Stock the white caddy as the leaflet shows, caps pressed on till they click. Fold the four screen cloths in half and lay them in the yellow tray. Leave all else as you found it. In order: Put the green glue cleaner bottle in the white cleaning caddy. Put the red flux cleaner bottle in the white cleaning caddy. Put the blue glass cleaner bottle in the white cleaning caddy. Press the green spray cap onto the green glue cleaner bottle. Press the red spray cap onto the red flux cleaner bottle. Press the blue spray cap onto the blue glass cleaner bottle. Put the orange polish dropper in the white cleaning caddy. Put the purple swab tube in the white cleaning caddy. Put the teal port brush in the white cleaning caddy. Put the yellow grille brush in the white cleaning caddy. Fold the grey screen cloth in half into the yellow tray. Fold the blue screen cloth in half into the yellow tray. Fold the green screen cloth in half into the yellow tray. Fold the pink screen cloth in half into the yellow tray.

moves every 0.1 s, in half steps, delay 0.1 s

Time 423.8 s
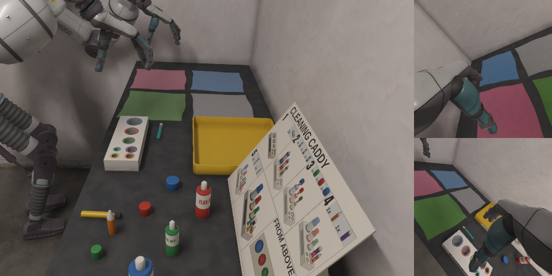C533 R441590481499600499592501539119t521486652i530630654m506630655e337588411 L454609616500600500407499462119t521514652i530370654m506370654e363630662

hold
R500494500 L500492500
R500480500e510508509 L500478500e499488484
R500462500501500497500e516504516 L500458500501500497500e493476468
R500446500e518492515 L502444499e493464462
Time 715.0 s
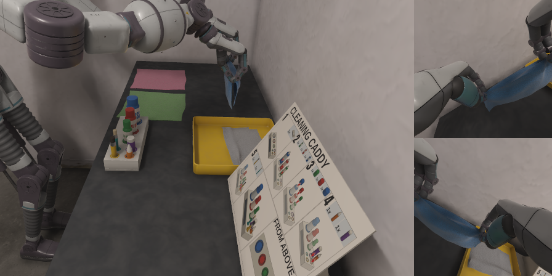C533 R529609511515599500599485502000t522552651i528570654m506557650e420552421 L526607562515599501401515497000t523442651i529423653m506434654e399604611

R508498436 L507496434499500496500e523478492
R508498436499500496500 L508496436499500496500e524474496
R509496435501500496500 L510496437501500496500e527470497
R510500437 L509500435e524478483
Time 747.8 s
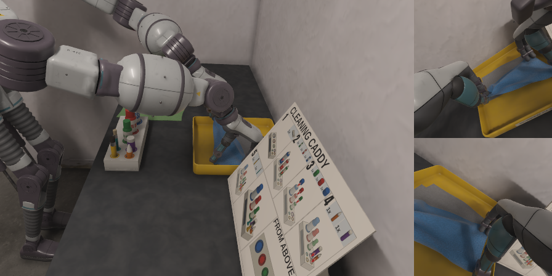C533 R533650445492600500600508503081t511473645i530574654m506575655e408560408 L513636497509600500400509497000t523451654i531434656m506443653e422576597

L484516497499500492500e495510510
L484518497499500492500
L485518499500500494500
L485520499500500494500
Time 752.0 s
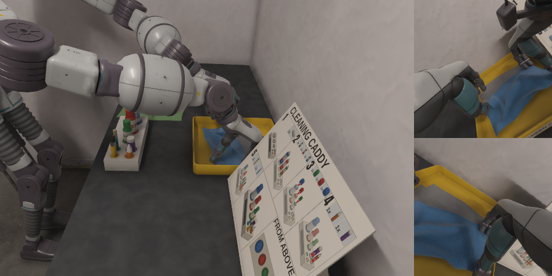C533 R533650445492600500600508503081t511473645i530574654m506575655e408560408 L520634493524597498403524507034t521470653i530415654m506415654e423576597

L526516489499510496500
L523520492499510496500
L515526495499506498500
L511528496
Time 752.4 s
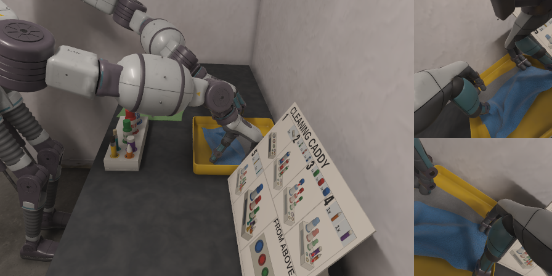C533 R533650445492600500600508503081t511473645i530574654m506575655e408560408 L525638491526597496404526514034t521470653i530415654m506415654e423575594

L507526495
L503526497
L503520501
L503514501
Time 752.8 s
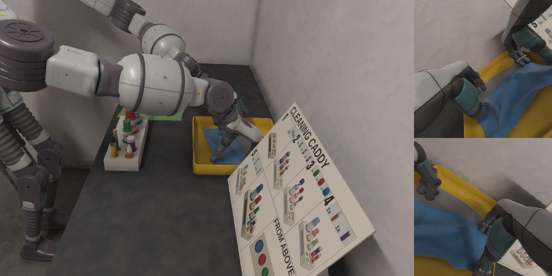C533 R533650445492600500600508503081t511473645i530574654m506575655e408560408 L526644490525597496404526514034t521470653i530415654m506415654e422577591

hold
L500502500
hold
hold
hold
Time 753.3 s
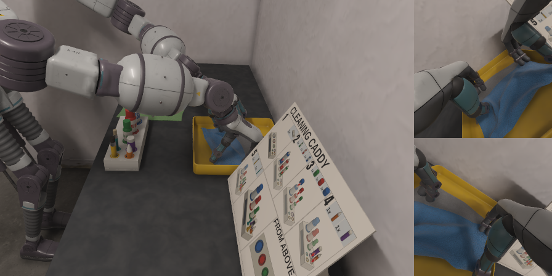C533 R533650445492600500600508503081t511473645i530574654m506575655e408560408 L527645490526597496404526514034t521470653i530415654m506415654e422578590

L500504500
hold
L500506500
hold
L500506500
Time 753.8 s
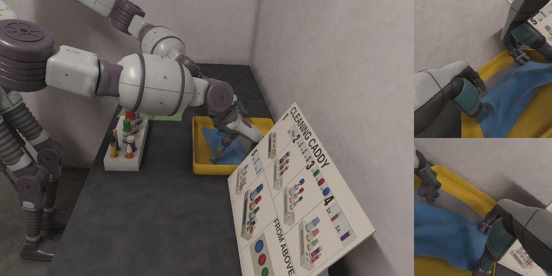C533 R533650445492600500600508503081t511473645i530574654m506575655e408560408 L527646490526597496404526514034t521470653i530415654m506415654e422578590

L500506500
L500508500
R500500500 L500500500t501500501
hold
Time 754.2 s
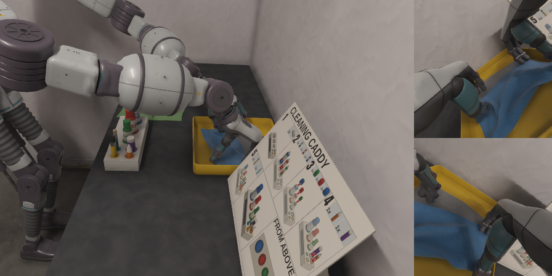C533 R533650445492600500600508503081t511473645i530574654m506575655e408560408 L527646490526597496404526514034t521469653i530415654m506415654e421579590

hold
L500500500
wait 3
L501502504
L501502508
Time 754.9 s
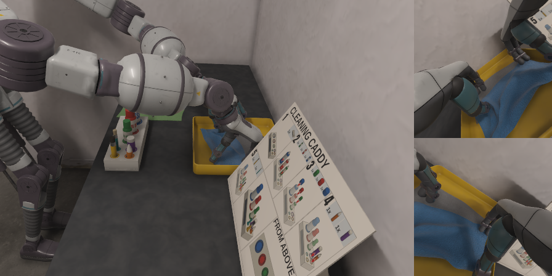C533 R533650445492600500600508503081t511473645i530575654m506575655e408560408 L527646490526597496404526514034t522469654i530415654m506415654e422579590

L501504510
L501504510
L502504512
L499502511
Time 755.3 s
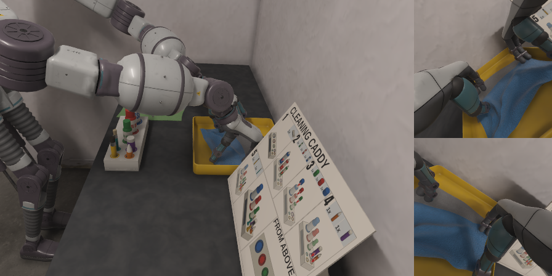C533 R533650445492600500600508503081t511473645i530575654m506575655e408560408 L527646492526597496404526514034t522469654i530415654m506415654e421579591

L499502511
L501504510
L501504510
L501504508
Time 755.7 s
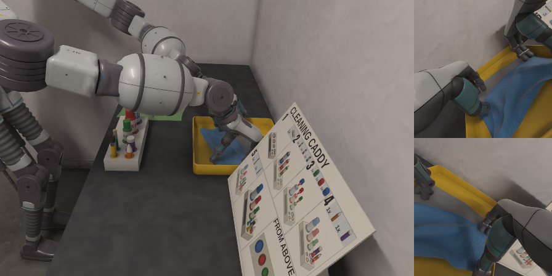C533 R533650445492600500600508503081t511473645i530575654m506575655e408560408 L527647494526597496404526514033t522469654i530415654m506415654e421579593

L501502510
L501502510
L502504512t498501499
L501504510t498502499
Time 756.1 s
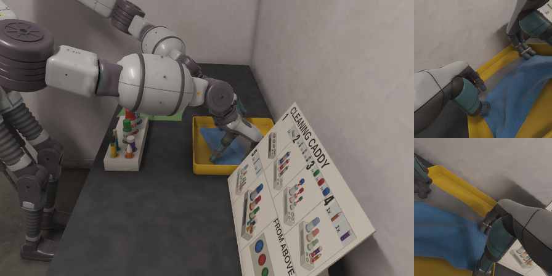C533 R533650445492600500600508503081t511473645i530575654m506575655e408560408 L527647496526597496404526514033t523468654i530415654m506415654e421579595

L501502510
L501500510
L501502510t498503501
L501502510
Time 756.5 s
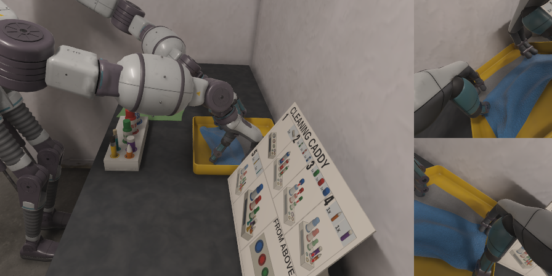C533 R533650445492600500600508503081t511473645i530575654m506575655e408560408 L527647498526597496404526514033t522468652i530415654m506415654e420580597

Lt498503501
hold
hold
R502496499 L501498502t497503500
R502488499 L501490502
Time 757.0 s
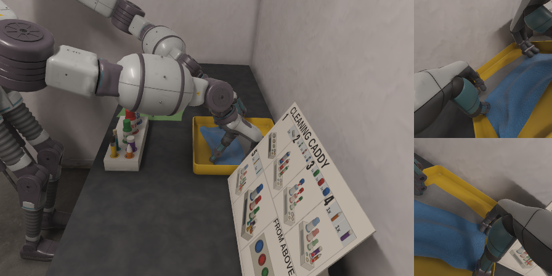C533 R533650445492600500600508503081t511473645i530575654m506575655e408560408 L527647499526597496404526514033t522469653i530415654m506415654e420580598

R500480500 L501480502
R500476500 L499474498t500500501
R499482498 L499482498t502499500
Lt502498500
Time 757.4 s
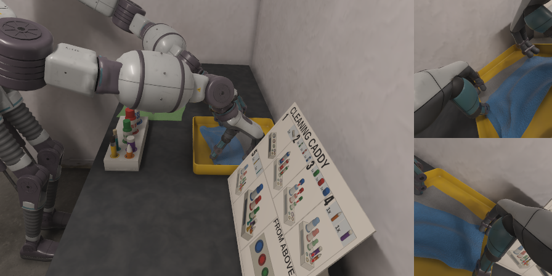C533 R533647445492600500600508503081t511473645i530575655m506575655e408559407 L527644500526597496404526514036t519471653i530415654m506415654e421579599

hold
hold
R496492501501500497500t510520508i500516500m500517500 L498492501500498500500t500502500i500498500m500498500
R489482504500500494500t510523508 L494484500501496502500t500506500i500494500m500494500
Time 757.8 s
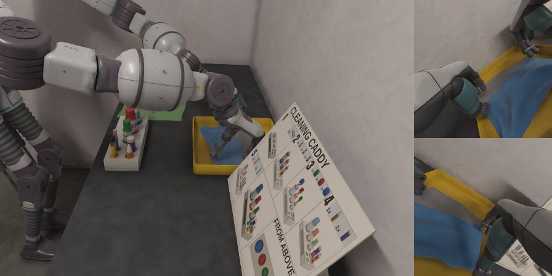C533 R533646445492600500600508503081t511474646i530576655m506575655e407558406 L527643500526597496404526514034t521469653i530415654m506415654e421578599

R480472503499500492500t508522506i500513500 L491474499501494504500m500494500
R476466504501500491500t503515502 L489470498501494504500
R475466502501500489500t501512500 L487468498499492504500e509484501
R474468505501500489500t500510500 L487468498499492504500
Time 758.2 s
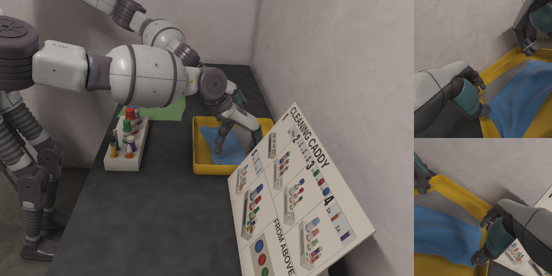C533 R530640446497600500600503503072t521499654i530591655m506591655e403557401 L526638500524597497404524510046t521475653i530409654m506409654e422577599

R475466507501500491500t500510500 L489466498501492504500
R476466504501500491500t500510500 L487468498502492506500
R476466504501500489500t500511500e472484469 L488466496500492506500
R476466504501500489500t500511500 L489466498499492504500
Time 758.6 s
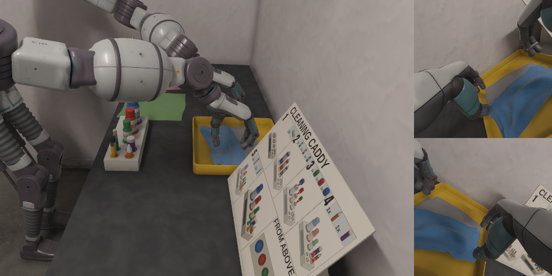C533 R525632447506600500600494503057t521514654i530592655m506591655e395554392 L522630499521598499402521504046t521475653i530409654m506409654e423574600

R480468503501500491500t500504500i500498500m500499500 L489472499501492504500
R482474502502498493500t501511499i500492499m500496499 L492476501501492504500
R486480503501498496500t500502500i500501500m500501500 L496482499
R491488503501500497500t500502500i500503500m500502500 L496486499501498502500
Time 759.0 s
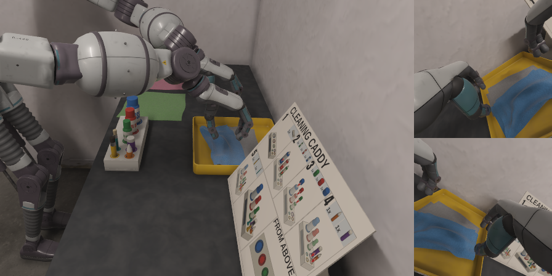C533 R521626448513599501599487503043t522525653i530587654m506589654e390552388 L520624499518598500402518498046t521475653i530409654m506409654e424572599

R496494501 L498494501501498502500
R500498500500500500500 Le504492499
R500500500
hold
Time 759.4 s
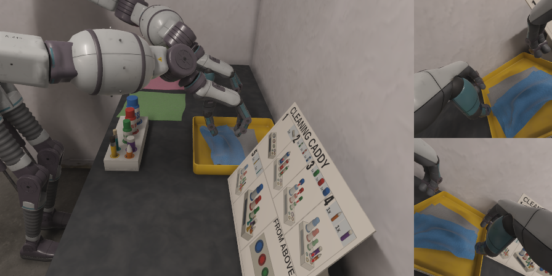C533 R520624448514599501599486503047t522525653i530592655m506592654e390552387 L520623499517598500402517497046t521475653i530409654m506409654e425571599

hold
hold
hold
L498500501
L494504500
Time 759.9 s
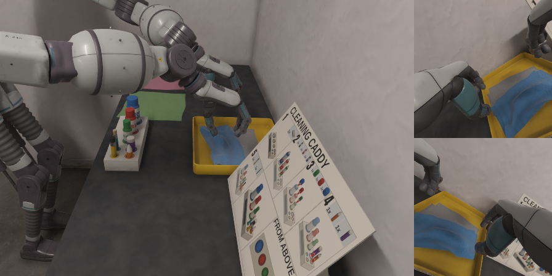C533 R520624448514599501599486503047t522525653i530592655m506592654e390552387 L520623499517598500402517497046t521475653i530409654m506409654e425571599

L487506505499502503500e492516507
L479510507498502505500e485528512
L475510513498502507500e480536515
L469512515496502508500e475542519
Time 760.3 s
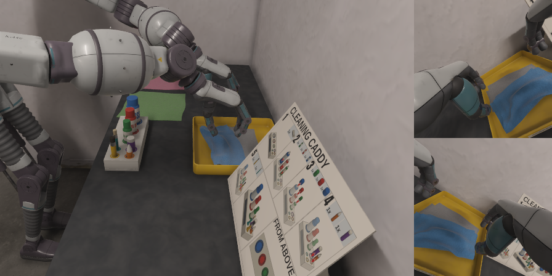C533 R520624448514599501599486503047t522525653i530592655m506592654e390552387 L516625500514599499401514498046t521475653i530409654m506409654e422576601

L465512521496504508500e469548526
L461512528496504508500e463552528
L458512538496502508500e456556532
L458512544494502508500e450560534
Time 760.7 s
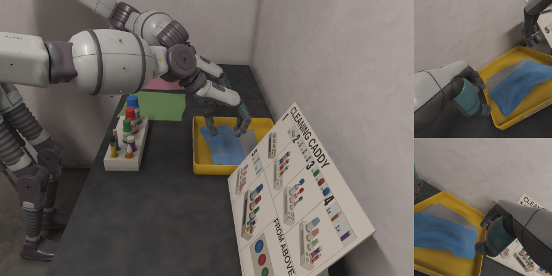C533 R520624448514599501599486503047t522525653i530592655m506592654e390552387 L507627506509599495400509500046t521475653i530409654m506409654e414587607

L458512555496502508500e445562536
L456510564498502507500e440562535
L457506572498500507500e437558537
L455506579e433556538
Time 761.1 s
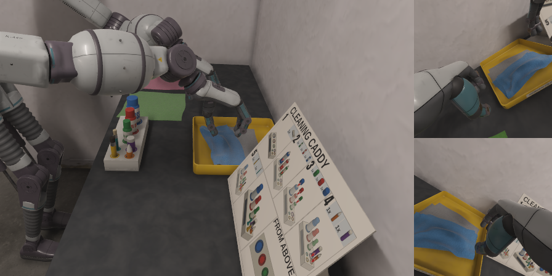C533 R520624448514599501599486503047t522525653i530592655m506592654e390552387 L499629517504600493400505501046t521475653i530409654m506409654e405597613

L456506587499500504500e429554539
L455506592501498504500e428550537
L456504593503498503500e430544535
L456502593505498502500e431538532
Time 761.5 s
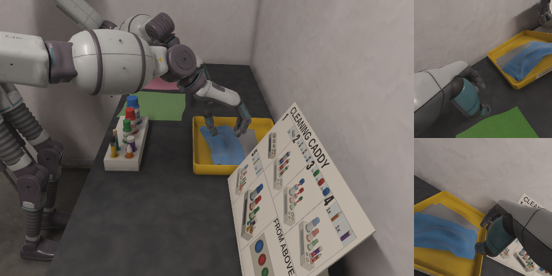C533 R520624448514599501599486503047t522525653i530592655m506592654e390552387 L488630538502600492400502500046t521475653i530409654m506409654e386611624

L458502593505498502500e433534532
L459502588506498504500e438528530
L460502581507498502500e443522526
L463498572507496502500e449518524
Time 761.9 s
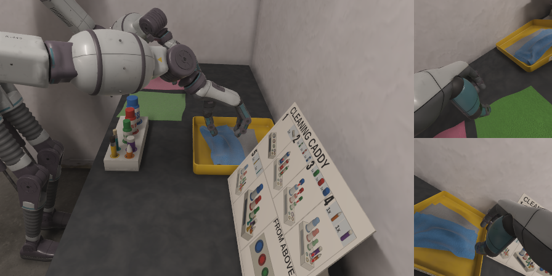C533 R520624448514599501599486503047t522525653i530592655m506592654e390552387 L480630555501600495400501499046t521475653i530409654m506409654e375616629

L467498562507498502500e456514519
L473498552507498502500e465510514
L480500541e474506511
L486500526e484504508
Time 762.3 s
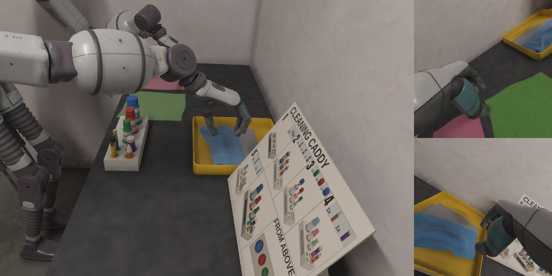C533 R520624448514599501599486503047t522525653i530592655m506592654e390552387 L473629569501600499400501497046t521475653i530409654m506409654e363620635

L492502513503500501500e491504505
hold
hold
hold
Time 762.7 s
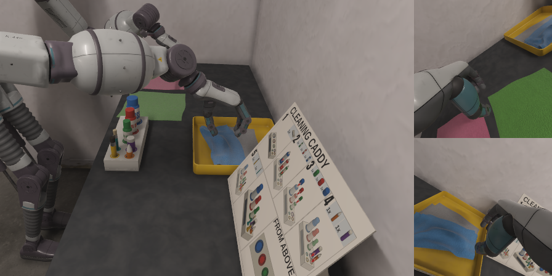C533 R520624448514599501599486503047t522525653i530592655m506592654e390552387 L472629571500600500400500497046t521475653i530409654m506409654e362620635

hold
R492500513 L500502500
R484502527 L500506500
R474502541499500503500 L500510500
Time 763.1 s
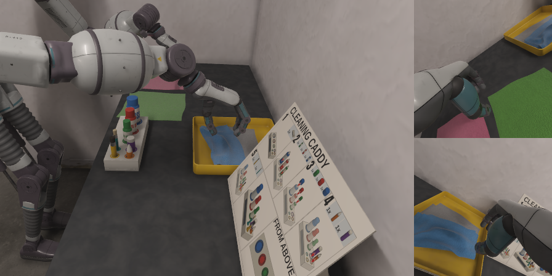C533 R518624451514599501599486503047t522525653i530592655m506592654e390553387 L472630571500600500400500497046t521475653i530409654m506409654e362620635

R466502550 L500510500
R464502555499500504500 L500512500
R464504555e506502506 L499514498500498500500
R466502554499500504500 L499514498
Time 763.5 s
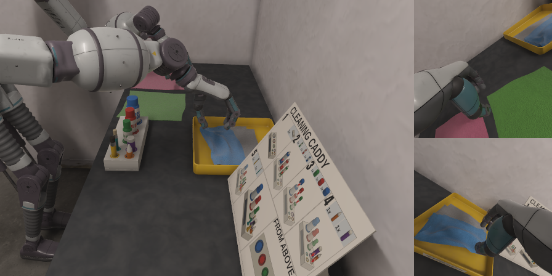C533 R511625462511599500599489503047t522525653i530592655m506592654e390554388 L472633571500600500400500497046t521475653i530409654m506409654e361621635

R464502555 L500512500
R464504555499500504500 L500512500
R465502557 L500512500
R465502557501500504500 L502510499
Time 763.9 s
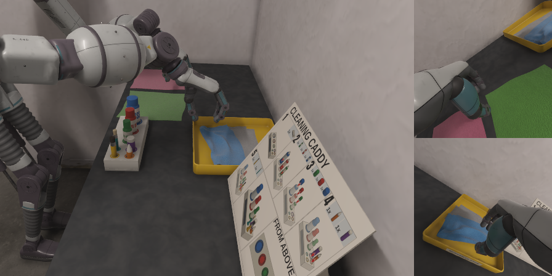C533 R504625472509600500600491503047t522525653i530592655m506592654e391555390 L472635570500600500400500497046t521475653i530409654m506409654e360621635

R464504555499500504500e513506513 L502512499
R465504552499500504500e515504514 L502512499
R464502555499500504500 L500512500
R464504555499500504500 L498512501
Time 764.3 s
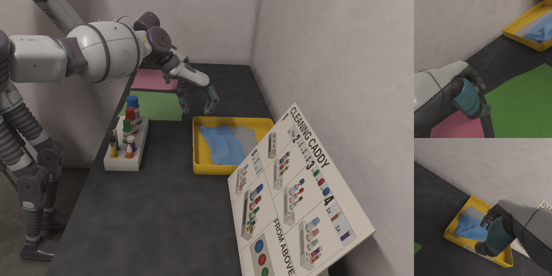C533 R496626483507600500600493502047t522525653i530592655m506592654e394557392 L473637570500600500400500497046t521475653i530409654m506409654e359622634

R466502556499500504500 L500512500
R465502557 L500514500
R464504555499500504500 L499514498
R465506552e519510523 L499512498500498500500
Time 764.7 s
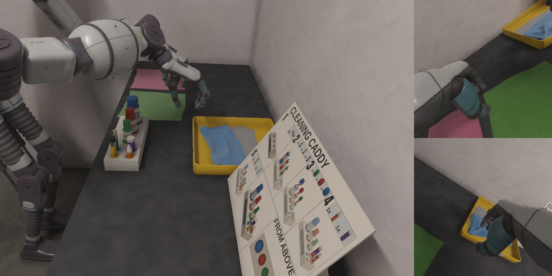C533 R489627495505600500600495502047t522525653i530592655m506592654e397561397 L473640570500600500400500496046t521475653i530409654m506409654e358622634

R467508552499500504500e519510523 L500512500
R467512552e517514526 L502512499
R465522552499498504500e515520526 L500512500
R468526549e514522527 L500512500
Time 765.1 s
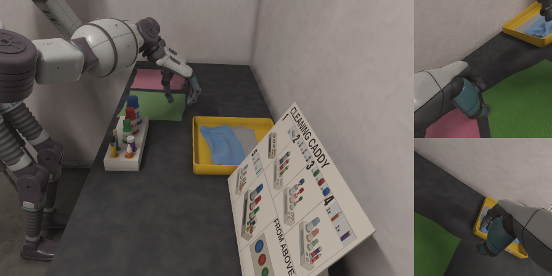C533 R480629508502600500600498503047t522525653i530592655m506592654e401565403 L473643570500600500400500496046t521475653i530409654m506409654e357623633

R470528548501498504500e514526527 L500512500
R470532546e512526528 L502512499
R470538542499498503500 L500512500501500502500
R478542533 L502510499
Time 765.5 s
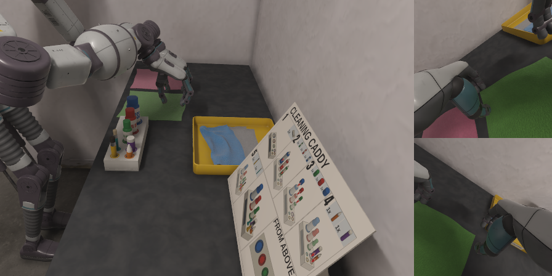C533 R474635516500600500600500504047t522525653i530592655m506592654e403569408 L473645570500600500400500496046t521475653i530409654m506409654e356624633

R485550524501498502500 L499512498
R491552511 L499512498
R498544505 L499508498
R500536500 L500506500
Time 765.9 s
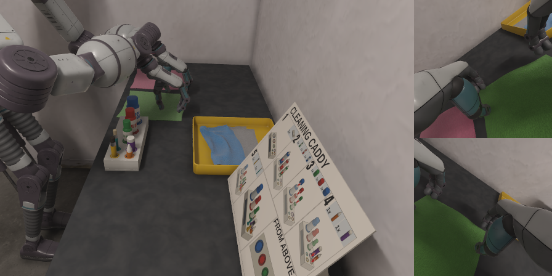C533 R472645521499600500600501505047t522525653i530592655m506592654e403575412 L473648570499600501400499496046t521475653i530409654m506409654e356624633

R500528500e497506503 L500506500
hold
hold
hold
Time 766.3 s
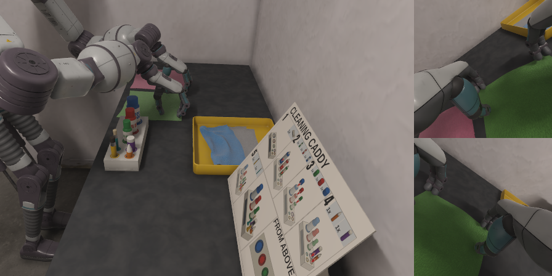C533 R472650521499600500600501505047t522525653i530592655m506592654e403577413 L473648570499600501400499496046t521475653i530409654m506409654e356624633

hold
R500500500
hold
R500502500
R500504500 L500504500
R500506500 L500506500
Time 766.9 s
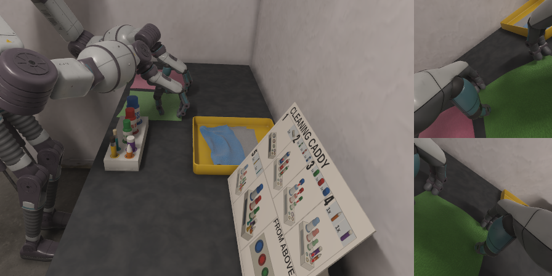C533 R472650521499600500600501505047t522525653i530592655m506592654e402577413 L473649570499600500400499496046t521475653i530409654m506409654e355624633

R500508500 L500508500
R500508500 L500508500
R500508500 L500508500
R500506500 L500506500
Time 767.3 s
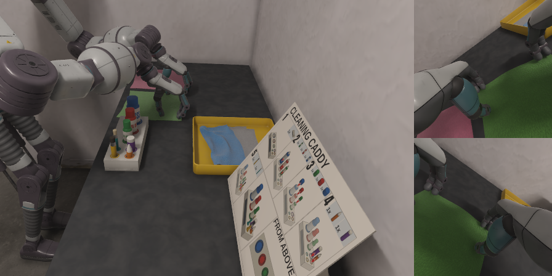C533 R472652521499600500600501505047t522525653i530592655m506592654e402578413 L473650570499600500400499496046t521475653i530409654m506409654e355624633

R500506500 L500506500
R500508500 L498508501
R500510500 L498508501i500499501
hold
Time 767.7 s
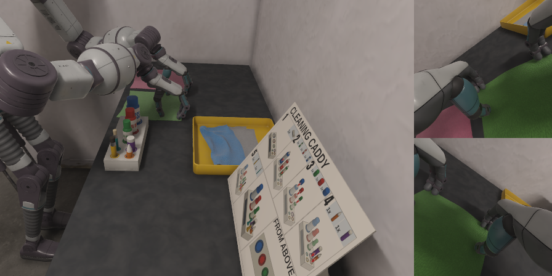C533 R472652521499600500600501505047t522525653i530592654m506592654e402578413 L473651570500600500400500496046t521475653i530408654m506408654e355624632

R500508500 Lt501501500
Rt499499499
Rt499499500 Lt501502500
hold
Rm500500501 Li500499500
hold
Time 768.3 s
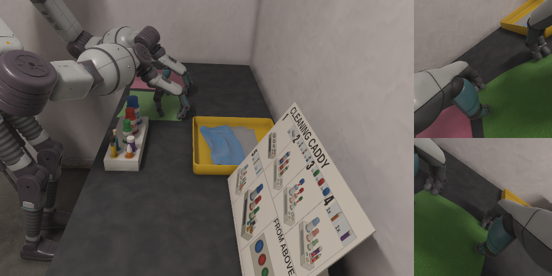C533 R472652521500600500600500505047t521524653i530592654m506592654e402578413 L473651570500600500400500496046t521475653i530408655m506408654e354624633

hold
Rt500503500i500497500m500497500 Lt500498500i500504500m500503500
R500506500t500505500i500496500m500495500 L500506500500498500500t500496500i500505500m500505500
Ri500495500
Rt500505500i500495500m501500500 Lt500496500i500501500m500505500
Rt500505500i500495500m500501500 Lt500496500m500505500
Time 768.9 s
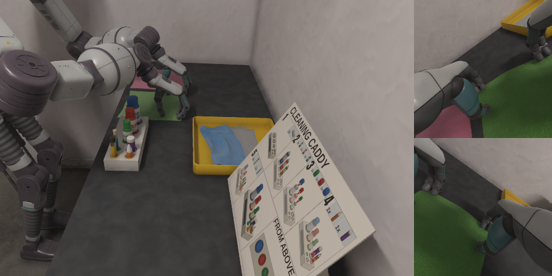C533 R472652521500600500600500505040t522528653i530587655m506590655e402578413 L473651570500600500400500495042t521474653i530410655m506414654e354625632

Rt500505500i500495500 Lt500495500m500505500
Rt500505500i500495500 L503506501m500505500
Rt500506500i500495500 Lt500495500m500505500
Rt500507500i500494500 Lt500494500m500505500
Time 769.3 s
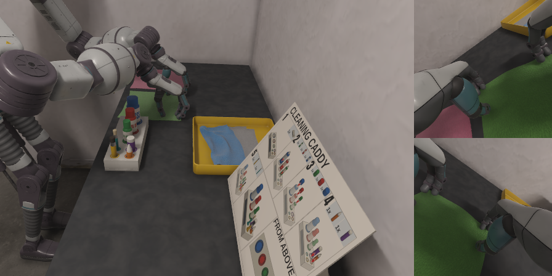C533 R471652521499600500600501505037t521530654i529583655m506592655e402578413 L473651570500600500400500495038t521472653i530409655m506419655e354625632

Rt500507499i500493499 Lm500505500
Rt500507499i500497499 Lt500493500m500505500
Rt500506499 Lt500492499m500505500
R497508499 Lt501491499m500505500
